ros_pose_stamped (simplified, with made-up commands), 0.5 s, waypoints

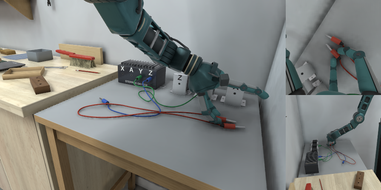R 421 -232 21, 6 -49 -87, -12 86 -50, 90, tips 0 -116 131, 19 11 152, -19 11 153. Base. Camera -91 -218 271, 84 38 -39, 42 -91 1
pose: {position: {x: 0.4214, y: -0.2318, z: 0.0206}, orientation: {x: -0.065, y: 0.964, z: -0.257, w: 0.016}}
gripper: {position: 0.0901}
thumb: {thumb_x: 0.0000, thumb_y: -0.1160, thumb_z: 0.1314}
index: {index_x: 0.0191, index_y: 0.0110, index_z: 0.1525}
middle: {middle_x: -0.0190, middle_y: 0.0110, middle_z: 0.1527}
base: {forward: 0.0000, left: 0.0000, turn_left: 0.000}

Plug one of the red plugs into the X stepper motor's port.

pose: {position: {x: 0.4207, y: -0.2317, z: 0.0186}, orientation: {x: -0.065, y: 0.964, z: -0.256, w: 0.016}}
gripper: {position: 0.0763}
thumb: {thumb_x: 0.0000, thumb_y: -0.1163, thumb_z: 0.1308}
index: {index_x: 0.0078, index_y: 0.0043, index_z: 0.1503}
middle: {middle_x: -0.0075, middle_y: 0.0042, middle_z: 0.1504}
base: {forward: 0.0002, left: 0.0000, turn_left: 0.000}
